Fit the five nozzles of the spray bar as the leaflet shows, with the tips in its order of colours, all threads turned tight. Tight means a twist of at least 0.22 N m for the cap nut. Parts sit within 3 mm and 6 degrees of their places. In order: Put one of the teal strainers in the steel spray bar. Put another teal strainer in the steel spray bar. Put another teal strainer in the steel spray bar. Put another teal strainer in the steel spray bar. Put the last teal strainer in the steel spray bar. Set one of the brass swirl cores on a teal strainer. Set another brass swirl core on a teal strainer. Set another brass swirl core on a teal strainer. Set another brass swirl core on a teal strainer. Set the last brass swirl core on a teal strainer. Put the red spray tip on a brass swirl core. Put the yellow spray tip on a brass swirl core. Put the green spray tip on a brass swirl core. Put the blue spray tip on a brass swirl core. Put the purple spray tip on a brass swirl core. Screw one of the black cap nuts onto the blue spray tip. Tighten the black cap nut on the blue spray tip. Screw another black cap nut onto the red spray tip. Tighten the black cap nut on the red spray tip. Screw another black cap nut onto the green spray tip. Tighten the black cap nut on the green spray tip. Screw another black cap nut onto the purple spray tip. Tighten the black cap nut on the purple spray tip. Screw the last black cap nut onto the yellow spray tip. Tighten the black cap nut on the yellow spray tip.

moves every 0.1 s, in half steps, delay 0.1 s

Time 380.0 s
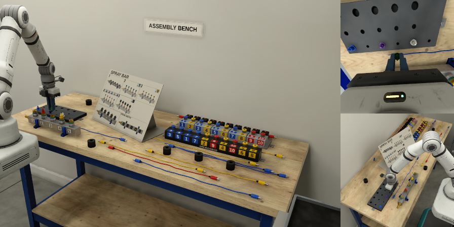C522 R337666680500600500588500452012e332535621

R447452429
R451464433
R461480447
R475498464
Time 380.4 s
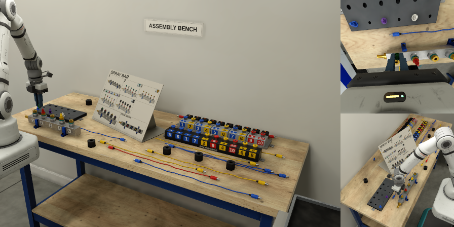C522 R326657666500600500588500452012e326526607

R488506482
R496506494
hold
hold
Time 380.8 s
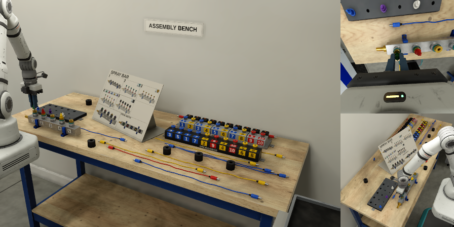C522 R322657661500600500588500452012e325524604

R500504502
R500508502
R500510502
R500510500
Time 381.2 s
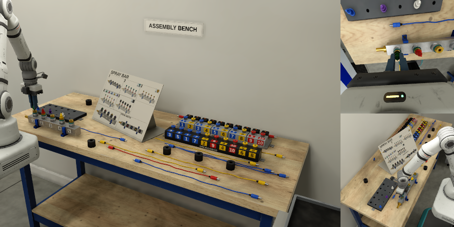C522 R322658662500600500588500452012e325525605

R500508500
R500508500
hold
R500504500500500500511
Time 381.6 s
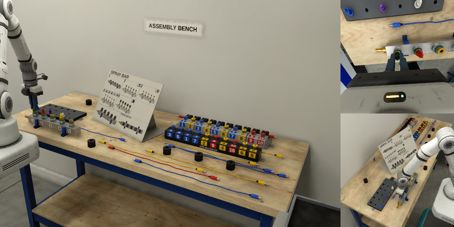C522 R322659662500600500588500452012e325525607

hold
hold
hold
hold
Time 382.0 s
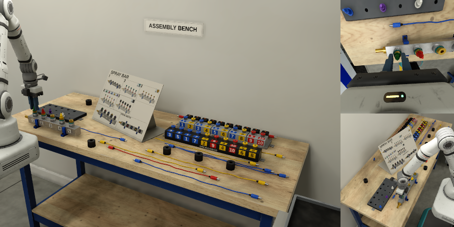C522 R322660662500600500588500452023e325526607

hold
R500496498
R500482498
R498466502
R494450516
R489448532
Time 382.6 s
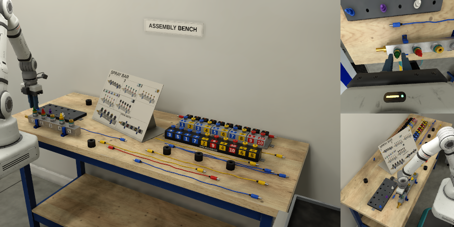C522 R322657662500600500588500452023e325524604

R479470560
R472502587
R466530601
R466542601
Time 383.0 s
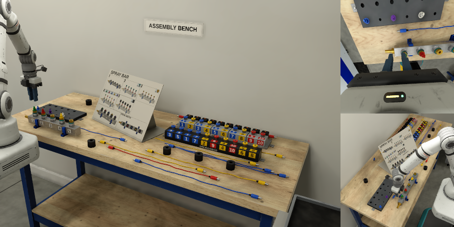C522 R319651672500600500588500452023e323526607

R468548595
R470552593
R472554587
R473552577
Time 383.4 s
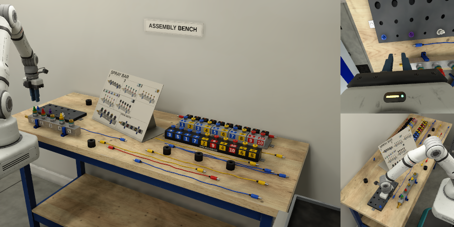C522 R313660692500600499588500452023e320538625

R481540552
R489528532
R496514514
hold
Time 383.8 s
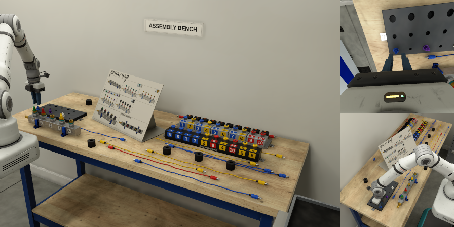C522 R309668704500600499588500452023e318548635

hold
hold
hold
R500512500
R500526500
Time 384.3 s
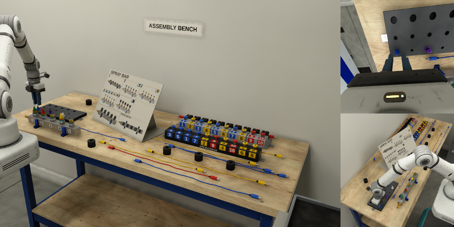C522 R309669704500600500588500452023e318548635

R500532498
R500526500
R500516498
R500510500
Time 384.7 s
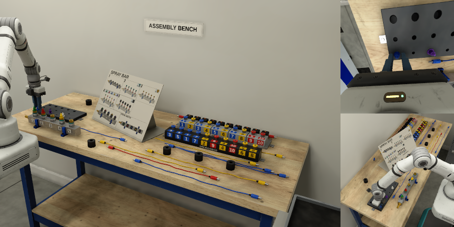C522 R309675704500600500588500452023e317551638

R500506500
hold
hold
R500500500500498500486
hold
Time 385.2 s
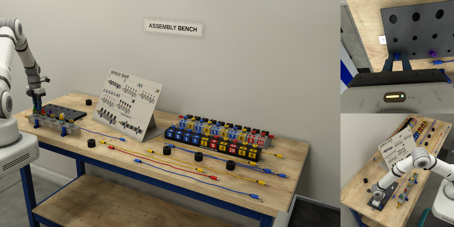C522 R309676704500600500588500452023e317552638

R500500498500500500500
hold
hold
R500500500
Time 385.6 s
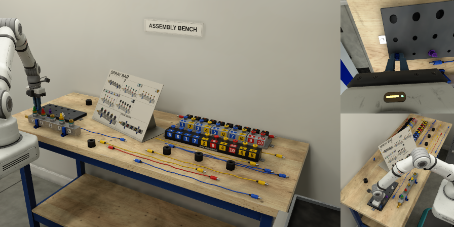C522 R309676704500600500588500453012e317552638

R500494500500500500496
R500484498
R510476486
R525474466
R543472445
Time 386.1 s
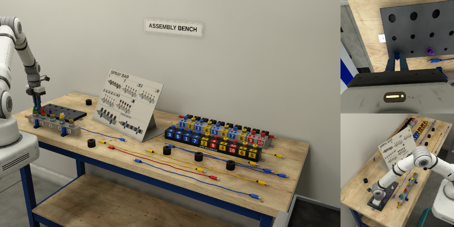C522 R310673703500600500588500452012e317550637

R555472427
R562472417
R564472415
R564472417
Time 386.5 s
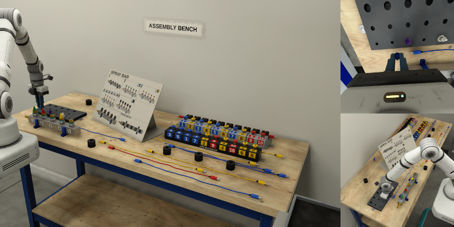C522 R321668688500600500588501452012e323540628

R562472415
R562474415
R564474415
R564476415
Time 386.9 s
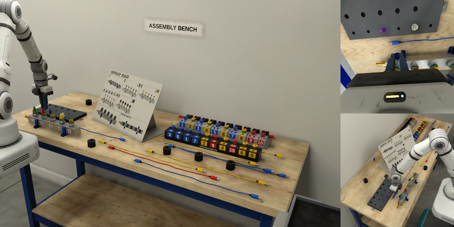C522 R333662671500600500588501452012e329531615

R564478415
R562480419
R559482425
R547488439
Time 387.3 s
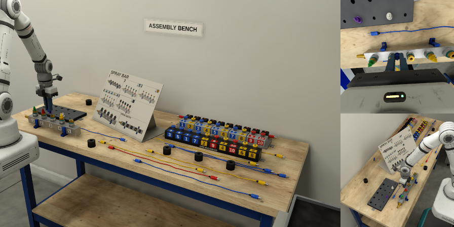C522 R345658654500600500588501452012e334524602

R531496457
R516502478
R506502492
hold
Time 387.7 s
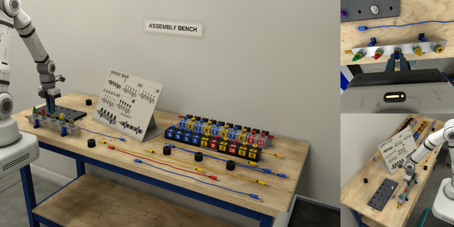C522 R351657646500600500588500452012e337521596

hold
R500504500
R502508502
R502510500
R500508500
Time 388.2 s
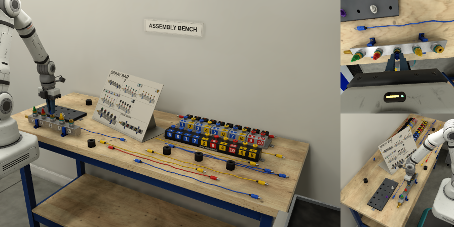C522 R351658646500600500588500452012e337522596

R500508500
R500508500
hold
R500502500500500500511
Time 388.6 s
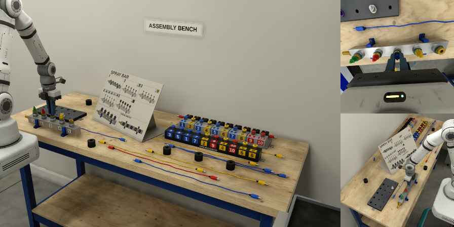C522 R351660646500600500588500452012e337522598

hold
hold
hold
hold
